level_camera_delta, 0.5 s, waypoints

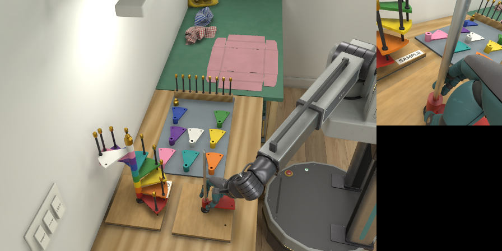R 20 1078 806, -44 89 -12, -24 1 97, 36, tips 14 22 122, 24 73 123, 6 73 123, -9 32 78, -18 32 69. Base. Camera 1966, -3 67 74, 100 4 0

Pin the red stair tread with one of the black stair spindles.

R542466554501510494501t500500500i500500500m500500500r500499499l500500501 B500500500
